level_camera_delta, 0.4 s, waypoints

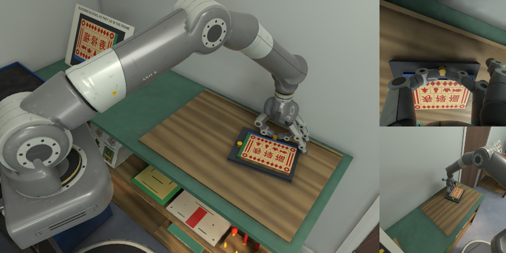R 309 760 756, 4 100 -2, 90 -5 -44, 11, tips 0 -18 158, 30 105 171, 0 15 160, -30 106 171. Camera 805, 0 68 73, 100 0 0

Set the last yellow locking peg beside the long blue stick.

R501495498500500500492t500504498i500508496m500495498r500507495
